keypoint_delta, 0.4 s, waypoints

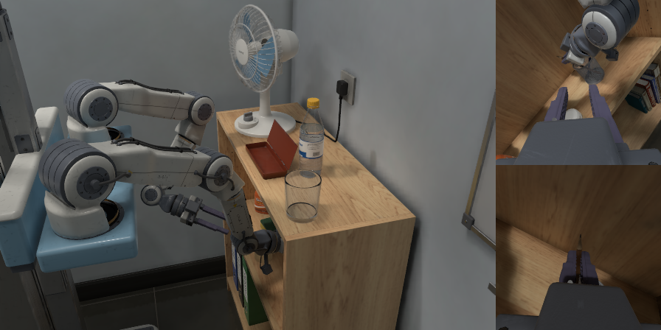R 173 882 1099, 84 40 38, 50 -25 -83, 6. L -84 810 1112, 92 36 -17, -34 48 -81, 29. Camera 1497, -1 48 88, 100 3 0

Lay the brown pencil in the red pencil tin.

R487409499514461501507463510 L500500500
